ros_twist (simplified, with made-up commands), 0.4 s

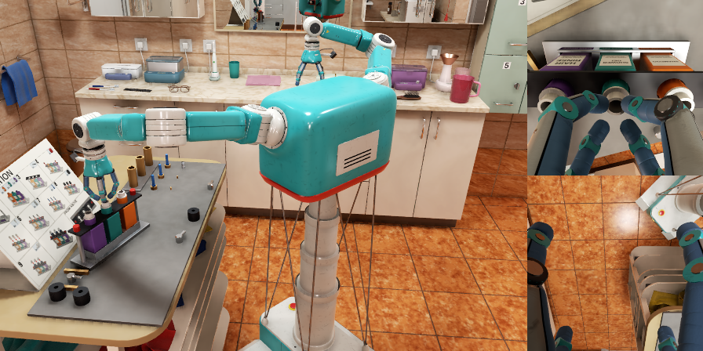R 390 -300 319, 0 0 -100, 0 100 0, 126, tips 0 -73 123, 72 0 123, 0 72 123, -72 0 123. L 257 664 181, -4 -1 -100, 93 -38 -3, 20, tips 0 17 123, 17 0 123, 0 -17 123, -16 0 123. Base. Camera -944 1055 868, 68 -56 -47, -64 -77 0

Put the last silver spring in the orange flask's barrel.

right_twist: {linear: {x: 0.000, y: 0.000, z: 0.000}, angular: {x: 0.00, y: 0.00, z: 0.00}}
right_gripper: {position: 0.126}
right_thumb: {thumb_x: 0.000, thumb_y: 0.000, thumb_z: 0.000}
right_index: {index_x: 0.000, index_y: 0.000, index_z: 0.000}
right_middle: {middle_x: 0.000, middle_y: 0.000, middle_z: 0.000}
right_ring: {ring_x: 0.000, ring_y: 0.000, ring_z: 0.000}
left_twist: {linear: {x: 0.002, y: 0.000, z: 0.019}, angular: {x: 0.00, y: 0.00, z: 0.00}}
left_gripper: {position: 0.024}
left_thumb: {thumb_x: 0.000, thumb_y: 0.000, thumb_z: 0.000}
left_index: {index_x: 0.000, index_y: 0.000, index_z: 0.000}
left_middle: {middle_x: 0.000, middle_y: 0.000, middle_z: 0.000}
left_ring: {ring_x: 0.000, ring_y: 0.000, ring_z: 0.000}
cmd_vel: {linear: {x: 0.000, y: 0.000}, angular: {z: 0.000}}
